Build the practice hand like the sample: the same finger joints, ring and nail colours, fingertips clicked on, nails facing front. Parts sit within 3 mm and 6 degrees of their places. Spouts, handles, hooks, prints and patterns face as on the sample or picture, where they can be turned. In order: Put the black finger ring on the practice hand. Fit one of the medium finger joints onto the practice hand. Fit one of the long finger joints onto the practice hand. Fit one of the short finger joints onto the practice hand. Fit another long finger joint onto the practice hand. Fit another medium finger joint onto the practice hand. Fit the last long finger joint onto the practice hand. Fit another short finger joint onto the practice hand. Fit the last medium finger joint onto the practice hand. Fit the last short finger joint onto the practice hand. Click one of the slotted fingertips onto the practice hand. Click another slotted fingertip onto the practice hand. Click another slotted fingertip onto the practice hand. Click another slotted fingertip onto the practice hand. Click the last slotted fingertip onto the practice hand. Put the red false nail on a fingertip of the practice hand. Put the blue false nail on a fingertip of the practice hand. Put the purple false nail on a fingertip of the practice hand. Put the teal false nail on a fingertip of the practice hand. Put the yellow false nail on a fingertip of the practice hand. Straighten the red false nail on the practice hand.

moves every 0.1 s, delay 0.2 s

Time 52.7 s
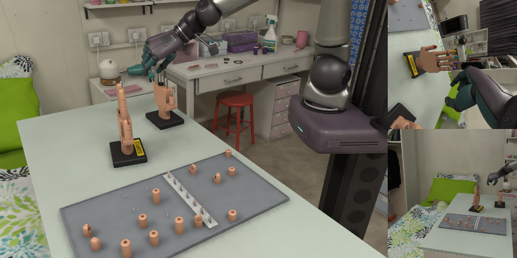C528 R470567477459581542425496434017t515524624i515569626m506544574r490540566l478539560e588486463

R496485426488504489500
R504491426487504489500
R512496426487504489500
R520502428487504489500
R527507431487504489500
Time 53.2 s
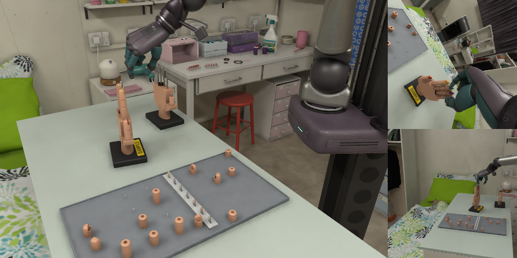C528 R466560444475592529421498439017t515524624i515569626m506544574r490540566l478539560e585493442

R534514436487504490500
R540520440487504490500e519502490
R544528447488503491500
R547534453489503492500
R546542461490503493500
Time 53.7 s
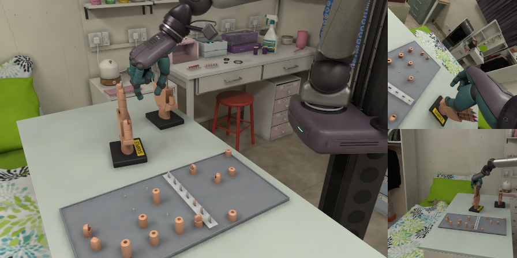C528 R477564418489598514417499444017t515524624i515569626m506544574r490540566l478539560e590496435

R543549468492502494500
R533550479494501496500
R522547488
R512534495498501499500
R506519499
